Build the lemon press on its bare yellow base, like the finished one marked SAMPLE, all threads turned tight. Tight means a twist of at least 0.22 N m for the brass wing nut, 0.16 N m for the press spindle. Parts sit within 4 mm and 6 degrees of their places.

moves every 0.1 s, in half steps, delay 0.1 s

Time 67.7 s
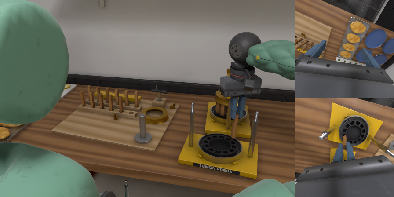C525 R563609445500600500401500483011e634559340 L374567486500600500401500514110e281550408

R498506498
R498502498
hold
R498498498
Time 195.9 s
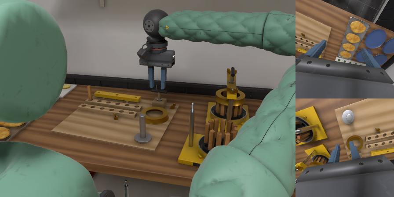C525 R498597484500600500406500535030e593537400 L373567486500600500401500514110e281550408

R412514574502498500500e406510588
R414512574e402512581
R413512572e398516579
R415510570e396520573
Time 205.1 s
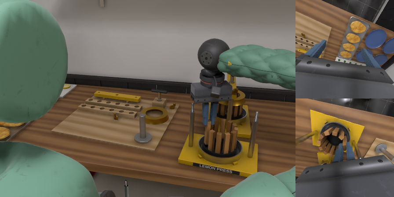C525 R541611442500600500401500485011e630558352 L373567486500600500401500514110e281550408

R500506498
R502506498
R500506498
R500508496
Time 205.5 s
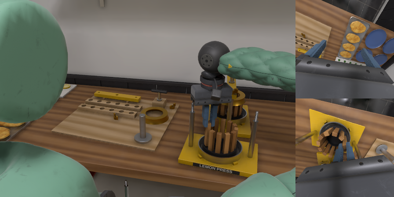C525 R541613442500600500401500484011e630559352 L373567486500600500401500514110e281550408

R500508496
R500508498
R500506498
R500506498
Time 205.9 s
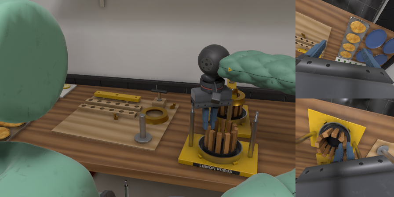C525 R541615441500600500401500484011e631560352 L373567486500600500401500514110e281550408

R500506498
R500506498
R500504498
hold
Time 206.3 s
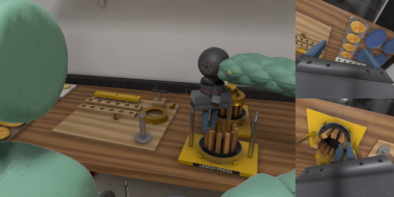C525 R541617441500600500401500484011e631561352 L373567486500600500401500514110e281550408

hold
R498498498500500500510
R498498498500500500509
R500498498
hold
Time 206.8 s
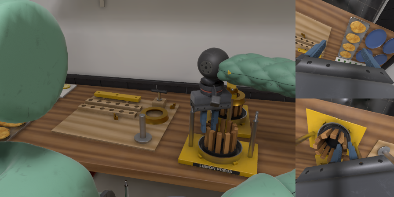C525 R541617441500600500401500484021e631561352 L373567486500600500401500514110e281550408

hold
hold
hold
hold
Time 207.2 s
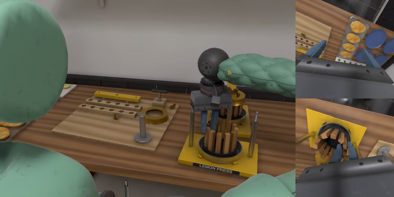C525 R541617441500600500401500484020e631561352 L373567486500600500401500514110e281550408

hold
hold
hold
hold
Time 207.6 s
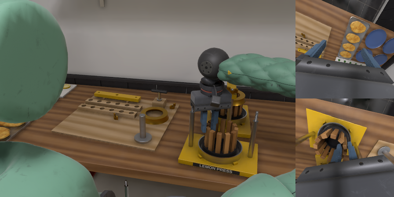C525 R541617441500600500401500484020e631561352 L373567486500600500401500514110e281550408

hold
hold
hold
hold
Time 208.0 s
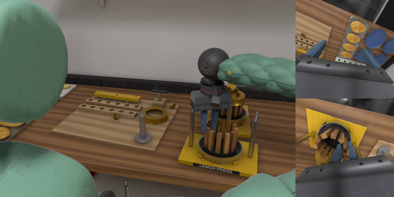C525 R541617441500600500401500484020e631561352 L373567486500600500401500514110e281550408

hold
R500474498e494486510
R500448500e492476510
R498426506e489472514
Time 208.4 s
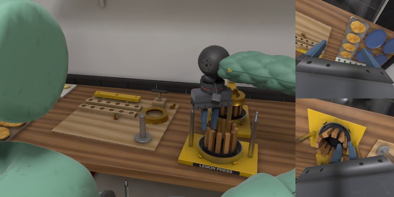C525 R541612442500600500401500484020e630558352 L374567486500600500401500514110e281550408

R497422516500502500510
R498444542500506500500
R497478566500512500500
R490510588500516500500e464484578
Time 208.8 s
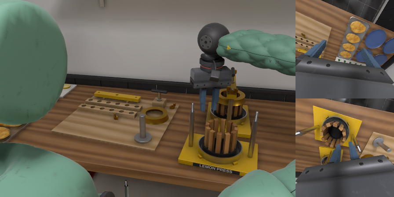C525 R540601451500600500401500489030e627553358 L373567486500600500401500514110e281550408

R479528597500518500500e458488588
R462536592500518498500e449494598
R446540588502520498500e443496601
R434536579502520500500
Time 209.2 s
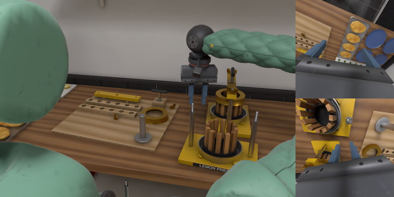C525 R532609472500600499400500504030e616550377 L374567486500600500401500514110e281550408

R428536577502520500500
R426538577502518500500
R426538577502518500500e425510595
R428538577502520500500e422510590
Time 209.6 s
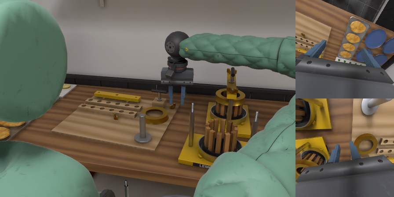C525 R518616487500600499401500516030e606551392 L373567486500600500401500514110e281550408

R430536573502520500500e420516586
R437538565502518500500e424520577
R445538555502514502500
R466540532502508502500
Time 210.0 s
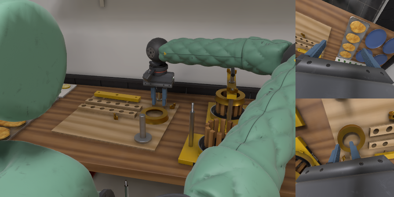C525 R502626505500600500405500531030e587554412 L373567486500600500401500514110e281550408

R487540513502504500500
R500526502
R500512498
R500504498
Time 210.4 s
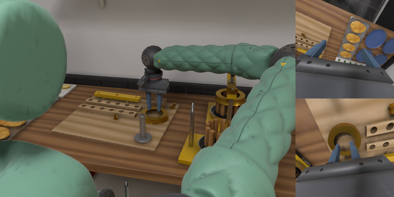C525 R500633507500600500406500533030e585557414 L373567486500600500401500514110e281550408

hold
hold
hold
hold
hold
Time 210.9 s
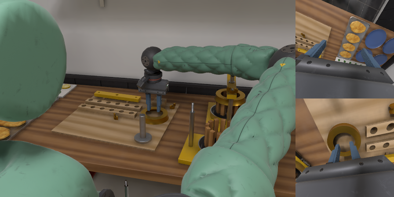C525 R500633507500600500406500533030e585557414 L373567486500600500401500514110e281550408

hold
R504496496
hold
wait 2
R502514496
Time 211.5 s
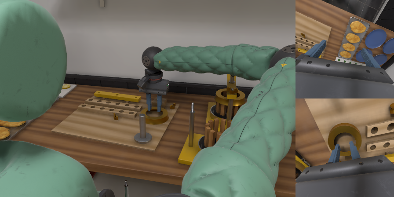C525 R500633507500600500406500533030e585557414 L373567486500600500401500514110e281550408

R502530496
R502530496
R502520498
R502512498
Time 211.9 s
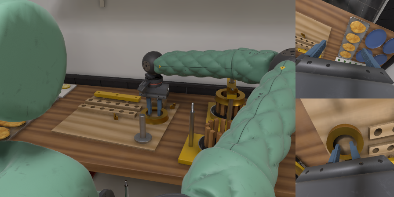C525 R500638506500600500406500533030e585560414 L373567486500600500401500514110e281550408

R502502498500500500520
hold
hold
hold
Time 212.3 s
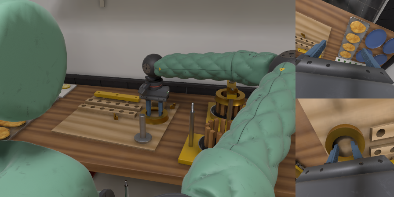C525 R500640507500600500406500533047e585561415 L373567486500600500401500514110e281550408

hold
hold
R504472494e492494506
R511446488e498482498
R531434471e521476477
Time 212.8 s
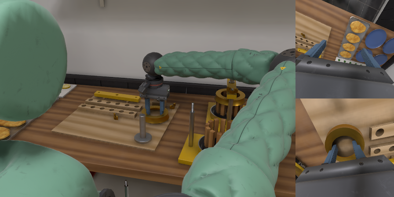C525 R501635506500600500406500533047e586558413 L373567486500600500401500514110e281550408

R556438449e544482458
R575444433e561488441
R586448424e567488429
R590452422e568492423
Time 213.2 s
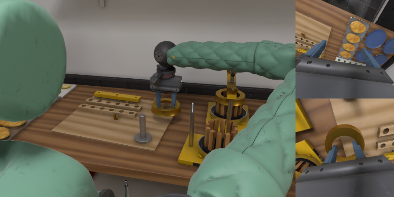C525 R516623493500600501406500533047e601553398 L373567486500600500401500514110e281550408

R588452422e564496421
R586454422e560502421
R588452422e558500415
R588452420e554502412
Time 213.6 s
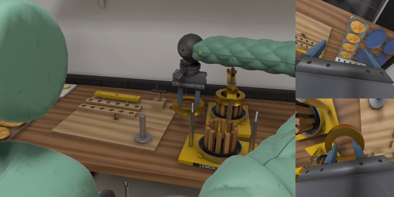C525 R533615478500600501406500533047e613552383 L373567486500600500401500514110e281550408

R584452416498502500500e550510412
R569450405e546510410
R547456400e538510416
R527472403e529514429
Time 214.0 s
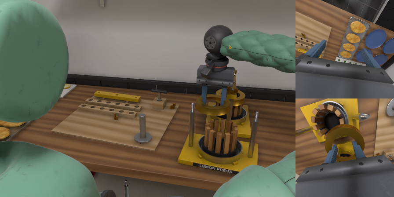C525 R549605459500600501406500533047e625553361 L374567486500600500401500514110e281550408

R512490414e523518445
R505518446e513518471
R501538474e506518492
R500534490e502512504
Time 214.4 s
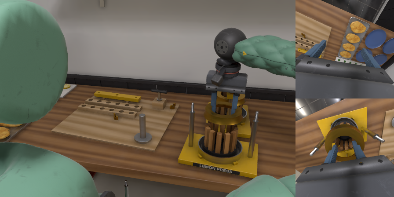C525 R552606444500600500406500534047e632556346 L373567486500600500401500514110e281550408

R498516496
R498506496
hold
hold
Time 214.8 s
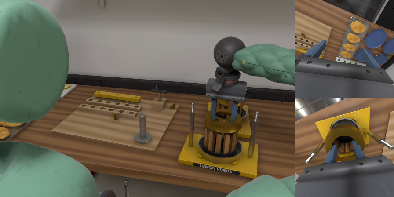C525 R552610443500600500406500534047e632558345 L374567486500600500401500514110e281550408

hold
hold
hold
R498500498
R496504498
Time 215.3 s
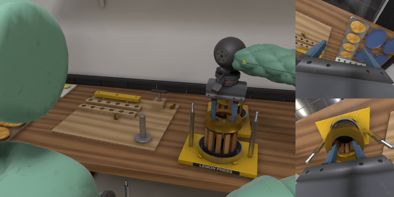C525 R552610443500600500406500534047e632558345 L374567486500600500401500514110e281550408

R496506498
R498506498
R500506498
R500504498
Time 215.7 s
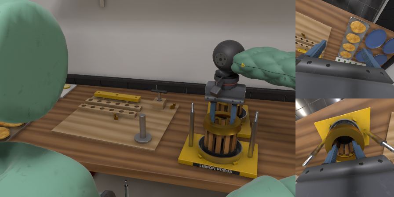C525 R552613443500600500406500534047e632559346 L374567486500600500401500514110e281550408

R500504498
R500506498
R498506498
R498506498
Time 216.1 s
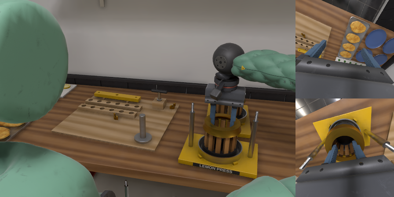C525 R552615444500600500406500534047e632560346 L374567486500600500401500514110e281550408

R500506498
R500510498
R500512498
R500514500
